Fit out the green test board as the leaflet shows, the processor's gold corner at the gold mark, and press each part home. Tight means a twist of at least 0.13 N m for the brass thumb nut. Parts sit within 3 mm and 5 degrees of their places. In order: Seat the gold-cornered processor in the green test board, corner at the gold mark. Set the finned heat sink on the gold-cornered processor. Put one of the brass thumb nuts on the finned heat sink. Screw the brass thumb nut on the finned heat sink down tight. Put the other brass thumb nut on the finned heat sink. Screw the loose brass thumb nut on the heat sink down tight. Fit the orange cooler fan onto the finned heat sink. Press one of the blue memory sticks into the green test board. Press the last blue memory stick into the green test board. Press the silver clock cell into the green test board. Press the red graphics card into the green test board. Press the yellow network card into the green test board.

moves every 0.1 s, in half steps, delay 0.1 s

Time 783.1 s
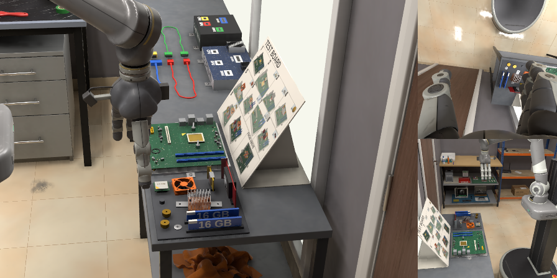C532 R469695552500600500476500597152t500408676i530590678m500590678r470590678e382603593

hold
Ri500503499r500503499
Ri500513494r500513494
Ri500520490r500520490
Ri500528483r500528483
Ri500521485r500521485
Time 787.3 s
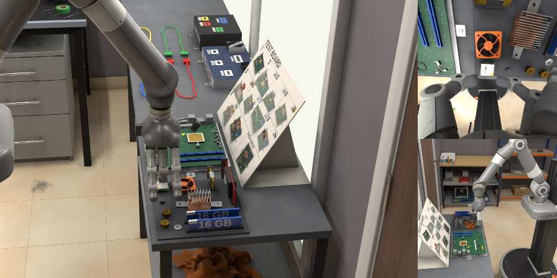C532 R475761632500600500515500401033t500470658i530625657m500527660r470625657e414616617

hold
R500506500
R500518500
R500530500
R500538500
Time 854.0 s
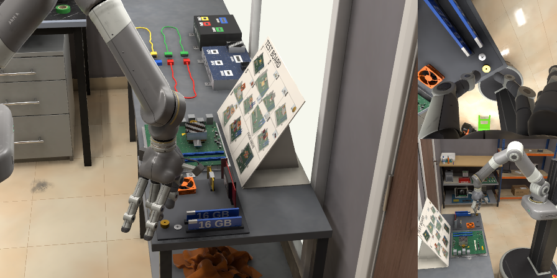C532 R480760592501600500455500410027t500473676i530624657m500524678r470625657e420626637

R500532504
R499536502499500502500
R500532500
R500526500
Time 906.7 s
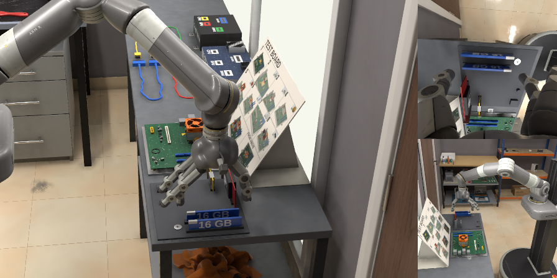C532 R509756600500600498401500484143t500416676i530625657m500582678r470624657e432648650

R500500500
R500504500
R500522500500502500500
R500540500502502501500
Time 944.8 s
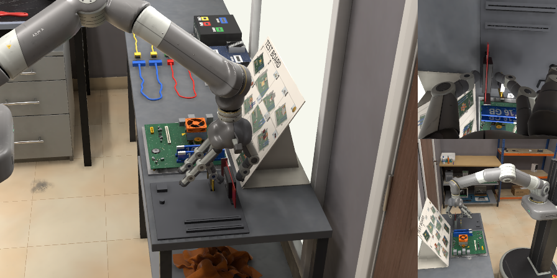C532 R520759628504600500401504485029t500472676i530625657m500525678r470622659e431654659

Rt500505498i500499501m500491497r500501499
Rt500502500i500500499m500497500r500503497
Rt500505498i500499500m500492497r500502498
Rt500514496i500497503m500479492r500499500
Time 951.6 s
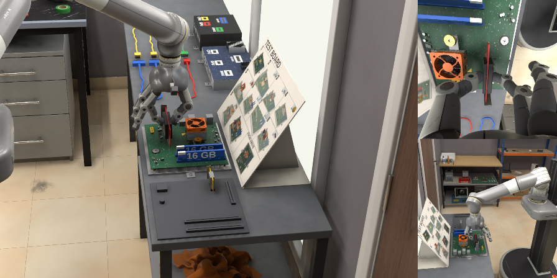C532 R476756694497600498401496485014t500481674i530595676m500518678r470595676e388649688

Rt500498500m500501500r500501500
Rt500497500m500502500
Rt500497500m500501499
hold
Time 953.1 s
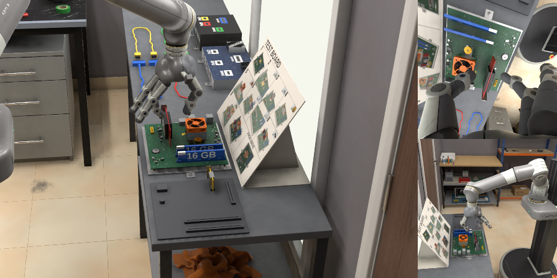C532 R484742681499600497412497453064t500457676i530619662m500544678r470617663e394636676

R538486427499438497500
R539492426499438497500i500502498r500504497
R539498426499438497500i500503497
R538502427501438498500
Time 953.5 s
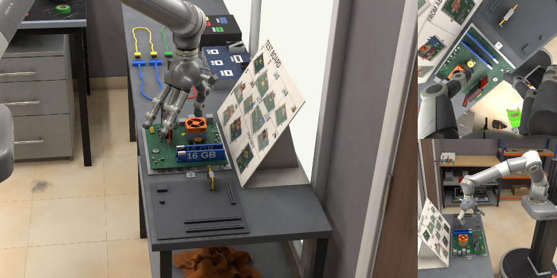C532 R493739665502600497444499417070t500452676i530622659m500546678r470625657e402630665

R538508427501438498500
R541514427501438498500
R540522428501440498500
R539536430501448498500
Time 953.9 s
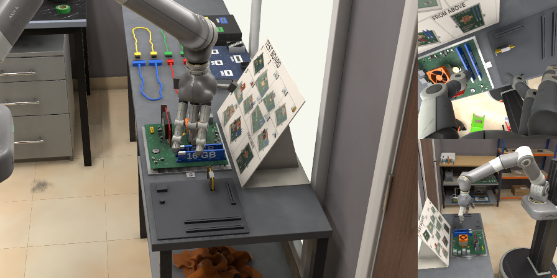C532 R502741648504600499489500401071t500452676i530622659m500546678r470625657e412629653

R535548435501460498500
R524550456501476498500
R511544479501490498500
R501524494
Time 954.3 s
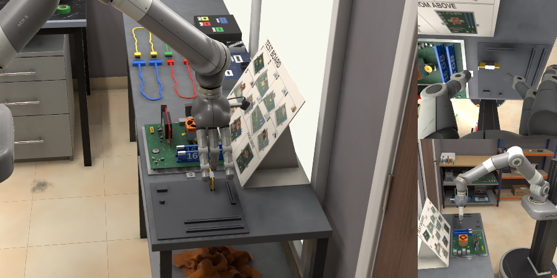C532 R509752637504600501516500401071t500452676i530622659m500546678r470625657e421633647

hold
hold
hold
R500512500
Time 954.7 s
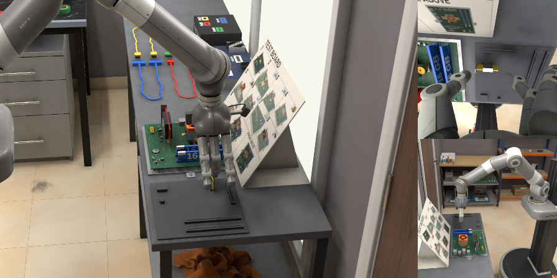C532 R508754636505600501516500401071t500452676i530622659m500546678r470625657e422633647

R500526500
R499534502500502500500
R499534502
R500530500
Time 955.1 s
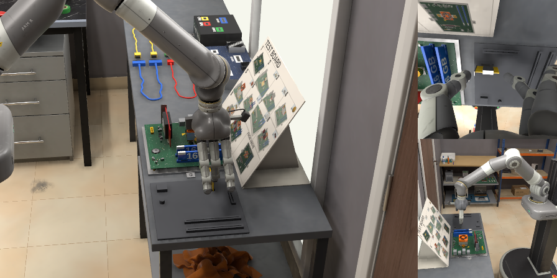C532 R508759637505600501515500401071t500452676i530622659m500546678r470625657e424636648

R501524498
R501512498
R498504499
hold
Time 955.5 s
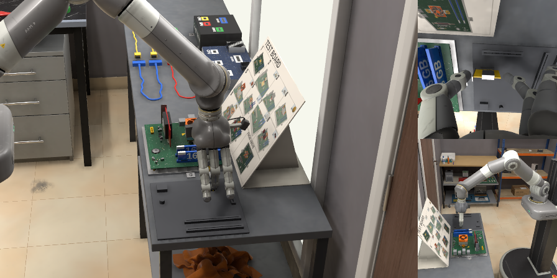C532 R509764636505600501515500401071t500452676i530622659m500546678r470625657e425638648

Rt500504500i500503497m500496500
Rt500506500m500494500
Rt500504500i500502498m500494500r500499501
Rt500503500i500503497m500498500r500500499
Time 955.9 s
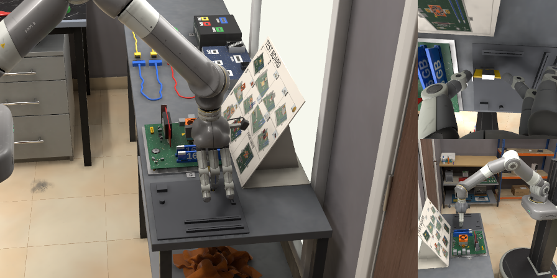C532 R508764636505600501515500401063t500455676i530622660m500542678r470625657e425638648

Rt500505500m500495500
Rr500501499
Rt500501500m500499500
Rt500505499i500502498m500491498r500502498
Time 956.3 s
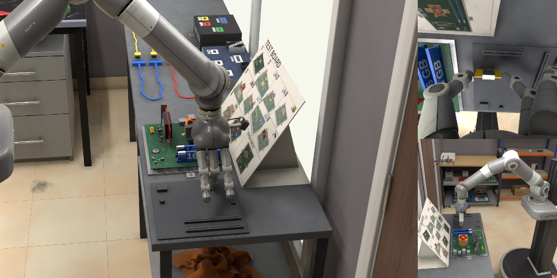C532 R508764636505600501515500401059t500458676i530621660m500540678r470621660e425638648

Rt500511498i500498501m500482496r500498502
Rt500515497i500495504m500477495r500494505
Ri500493505r500492506
Rt500516497i500495504m500478495r500492506
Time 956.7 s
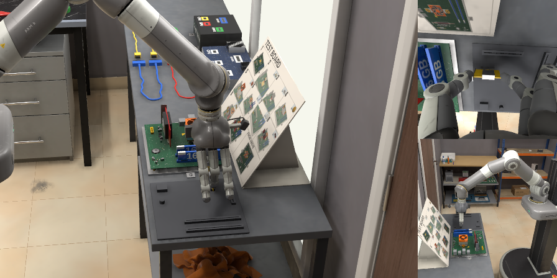C532 R508764636505600501515500401056t500458676i530612667m500538678r470616664e425638648

Ri500497502r500493505
Rr500493505
hold
R500496500t500519495m500472492r500498501
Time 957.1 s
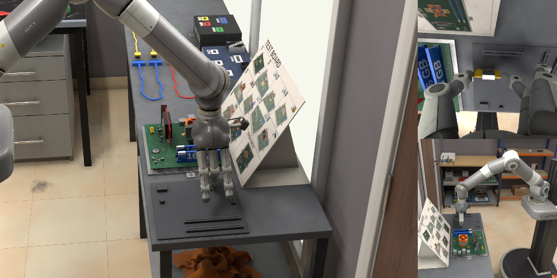C532 R508764636505600501515500401056t500459676i530606671m500538678r470608670e425638648

R500480500t500529491m500458484r500502499
R498460504t500532490i500503498m500453482r500501499
R488438521t500532490m500453481r500498501
R474424539t500536488m500447477
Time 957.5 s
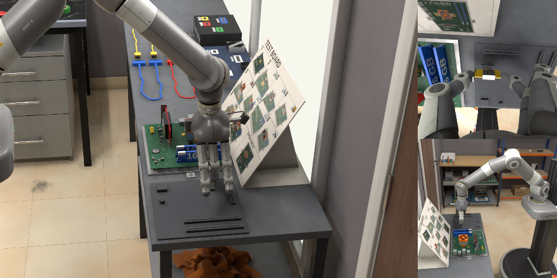C532 R508757637505600501515500401055t500460675i530606672m500538678r470608670e423635648

R457426564t500539486i500502499m500443473r500496502
R446440582499500502500t500540485m500442472r500496502
R438456594498500504500r500496502
R435470599r500496502
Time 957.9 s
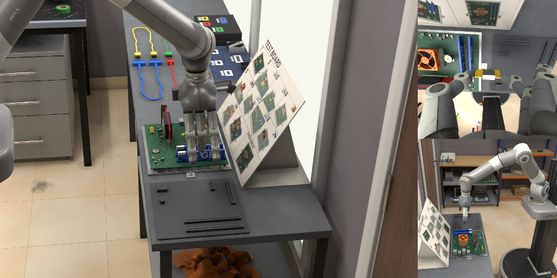C532 R496742655505600501515500401054t500460675i530608671m500538677r470602673e407624652

R432482600500498504500r500496502
R432490600500498504500e449496535
R434500601500500504500r500497501e453502537
R434510601498500504500
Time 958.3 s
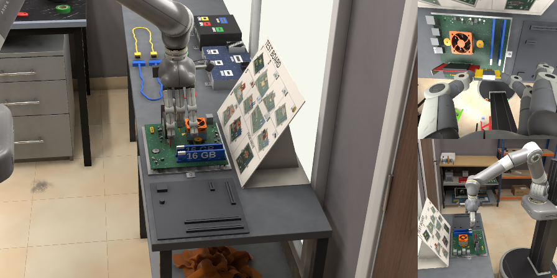C532 R481739677503600501515500401054t500460675i530608670m500538677r470598675e394622659

R433520599498500504500r500497501
R435530595
R447548581501500503500
R461562561
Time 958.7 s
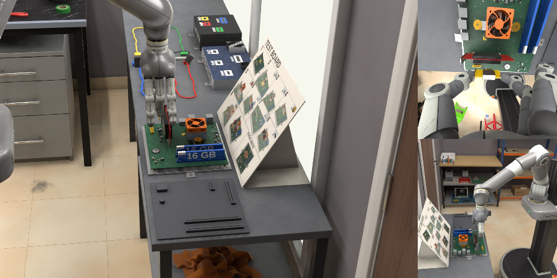C532 R467746698501600499515499401054t500460675i530608670m500538677r470596676e388626668

R479562534
R493548510
R499526497
hold
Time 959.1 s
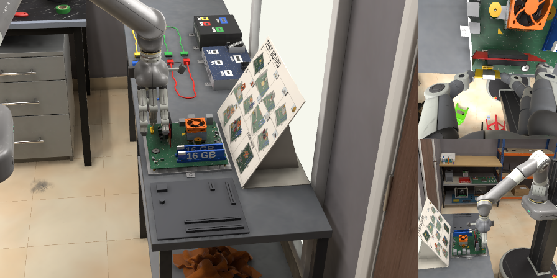C532 R464757702500600500515500401054t500460675i530608670m500538677r470596676e389631673

hold
hold
R499502502500498500500
hold
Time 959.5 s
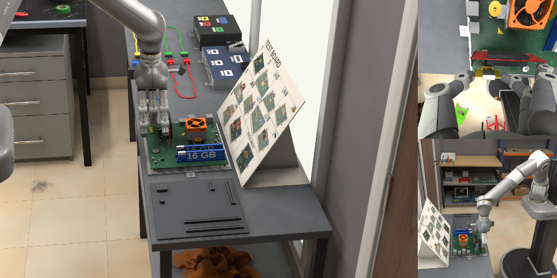C532 R464757702500600500516500401054t500460675i530608670m500538677r470596676e389631672

R499504502
R500504500498500499500
R500506500
R498506499
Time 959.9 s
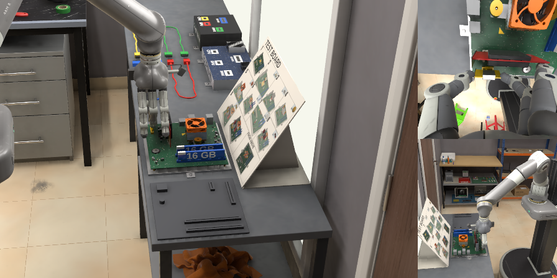C532 R464758702500600499516499401054t500460675i530608670m500538677r470596676e389631673

R498506499
R500508500
R500512500
R499514497
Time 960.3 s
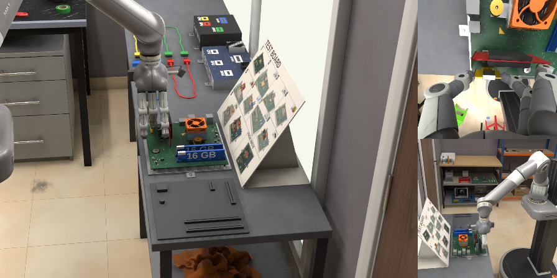C532 R464759702501600499516499401054t500461675i530608670m500538677r470596676e389632674

R497518496
R497522496
R498526495
R498528495
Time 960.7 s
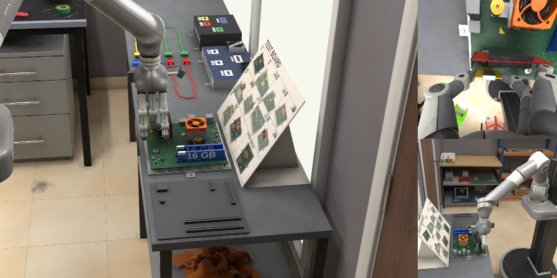C532 R464760702501600500516500401054t500461675i530608670m500538677r470596676e389632674

hold
hold
R498528495
R496532494
hold
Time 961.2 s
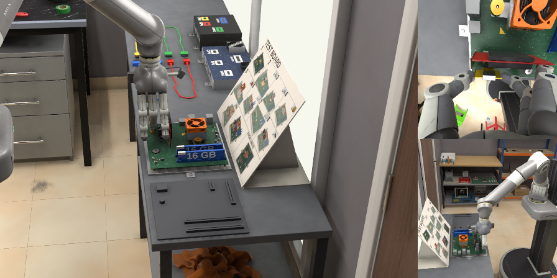C532 R464761702501600500516500401054t500461675i530608670m500538677r470596676e390633674

hold
R498526495
hold
R498524495
R498518495
R499510497
R499502497
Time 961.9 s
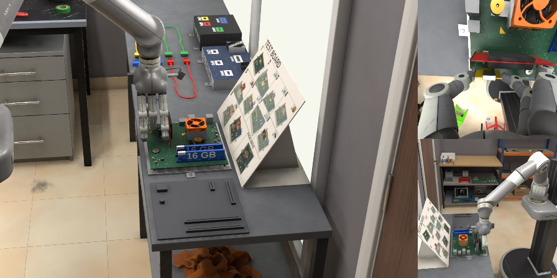C532 R464761702501600500516500401054t500461675i530608670m500538677r470596676e390632674

R500498500
R500496500
hold
hold
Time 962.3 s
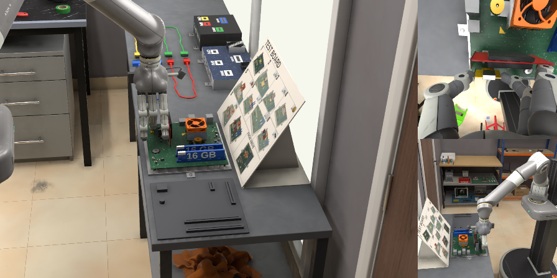C532 R464760702501600499516499401054t500460675i530608670m500538678r470596676e389633674

Rt500521495m500468491
Rt500500499m500499500
Rt500499500m500501500
Rt500498500m500502500
Rt500497500m500502500
Rt500496500i500505497m500503500r500508496
Rt500496500i500509494m500503500r500517491
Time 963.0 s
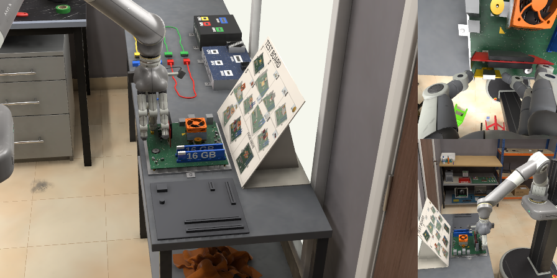C532 R464760702501600499516499401061t500457675i530608670m500542678r470596676e389632674

Rt500497501i500507495r500517490
Ri500506495r500516489
Ri500507494r500513490
R500486500i500505496r500510492
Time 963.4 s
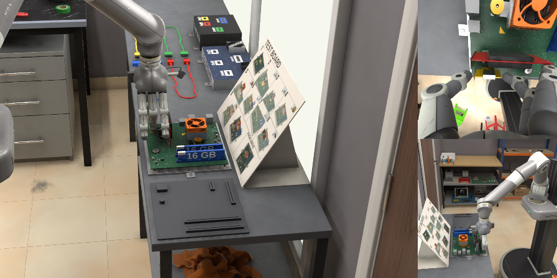C532 R464760702501600499516499401067t500453676i530616665m500544678r470616664e389632674

R500460500i500506495r500506495
R501430498r500503497
R501412498i500505496r500502498
R500412500
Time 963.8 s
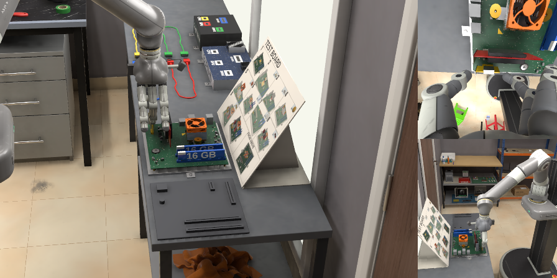C532 R464749702501600499516499401067t500453676i530619662m500544678r470623658e386626669

R500426500i500505496
R500452500
R500480500
Ri500502498
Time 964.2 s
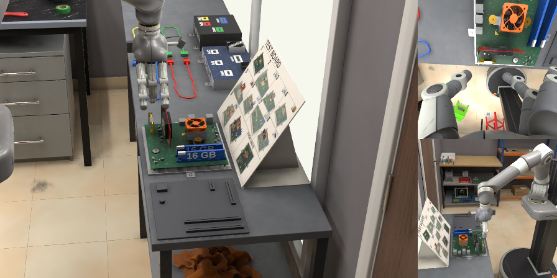C532 R464735702501600499516499401068t500453676i530623658m500544678r470624657e383622665

hold
hold
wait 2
R500502500
hold
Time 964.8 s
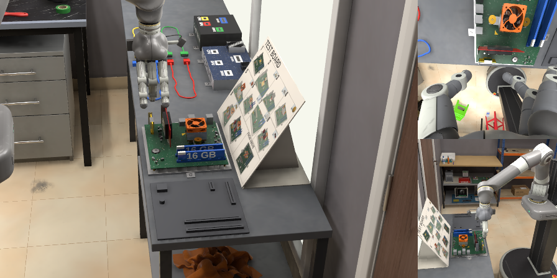C532 R464735702500600499516499401068t500453676i530623659m500544678r470624657e383622665

hold
hold
hold
hold
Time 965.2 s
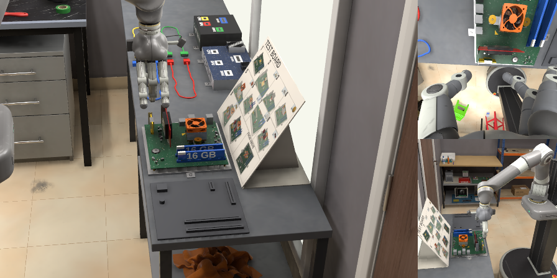C532 R464735702500600499516499401068t500453676i530623659m500544678r470624657e383622665

hold
hold
hold
hold
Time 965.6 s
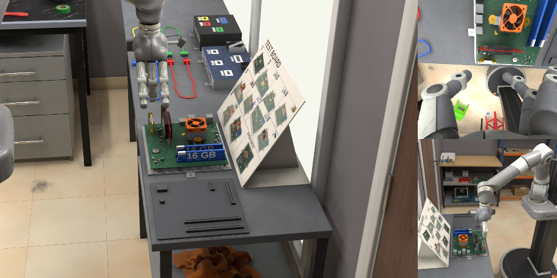C532 R464735702500600499516499401068t500453676i530623659m500544678r470624657e383622665

done
